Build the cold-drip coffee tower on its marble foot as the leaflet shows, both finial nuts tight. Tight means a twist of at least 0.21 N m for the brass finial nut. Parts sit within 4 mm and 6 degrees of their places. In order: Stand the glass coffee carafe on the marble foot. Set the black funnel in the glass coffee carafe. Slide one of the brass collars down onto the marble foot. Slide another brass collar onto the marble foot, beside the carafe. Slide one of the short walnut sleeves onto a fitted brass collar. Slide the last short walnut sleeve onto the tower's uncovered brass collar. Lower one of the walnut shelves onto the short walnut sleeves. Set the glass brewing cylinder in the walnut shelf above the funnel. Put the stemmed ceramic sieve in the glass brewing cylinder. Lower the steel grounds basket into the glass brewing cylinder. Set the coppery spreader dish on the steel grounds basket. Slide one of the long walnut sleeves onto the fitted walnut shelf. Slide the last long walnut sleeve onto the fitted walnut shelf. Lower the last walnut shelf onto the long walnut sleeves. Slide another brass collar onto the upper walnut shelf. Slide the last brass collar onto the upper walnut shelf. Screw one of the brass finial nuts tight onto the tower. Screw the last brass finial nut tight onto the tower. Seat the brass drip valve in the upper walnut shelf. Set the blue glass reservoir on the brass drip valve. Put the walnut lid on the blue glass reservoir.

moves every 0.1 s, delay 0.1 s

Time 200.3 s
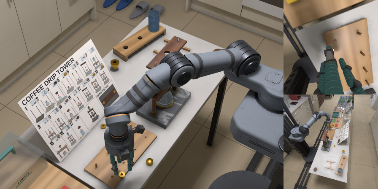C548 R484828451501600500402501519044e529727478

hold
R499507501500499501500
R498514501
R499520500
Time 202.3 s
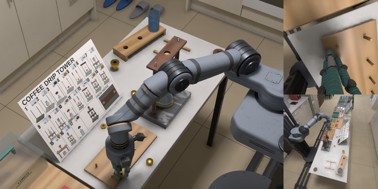C548 R483838451499600499402499518022e528735477

R500486500
R500491500
R500497500
hold
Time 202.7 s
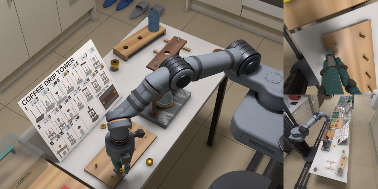C548 R483833451499600500402499518022e529731477

hold
R501496504
R503489509
R507480517
R510471524500500499500
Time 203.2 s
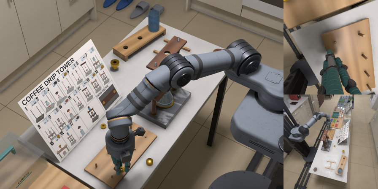C548 R484831453499600500402499518022e530729479

R511465530
R512462532
R513460533e518472526
R513460533
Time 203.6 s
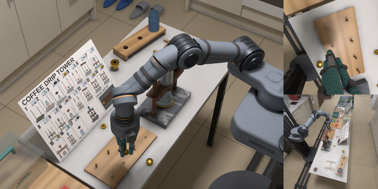C548 R488817465499600499402499518022e536716489

R513460534
R513461533
R512461533
R512461534
